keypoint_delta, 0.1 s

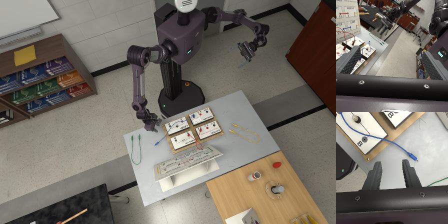R -180 1267 483, 27 96 -7, -25 0 -97, 36. L 348 1047 861, -83 7 -55, -52 -43 74, 110. Base. Camera 1437, -7 90 43, 100 8 0

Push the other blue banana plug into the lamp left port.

R506508475474505512488505509 L500500500500500500500500500 B500500500
